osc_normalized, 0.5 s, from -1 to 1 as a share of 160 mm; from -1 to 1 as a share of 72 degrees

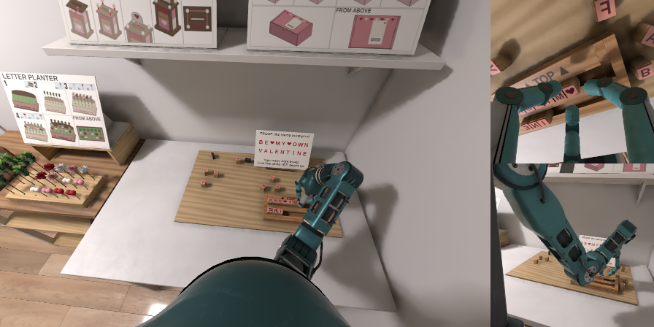R 489 -188 74, -6 11 -99, -86 -52 -1, 32, tips 0 -24 152, 22 13 153, -20 12 152. Base. Camera 107 6 725, 64 6 -76, 9 -100 0

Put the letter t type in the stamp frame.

[0.286, 0.702, 0.138, -0.058, -0.014, 0.142, 0.57, 0.000, 0.000, 0.000, 0.000, 0.000, 0.000, 0.000, 0.000, 0.000, 0.000, 0.000, 0.000]
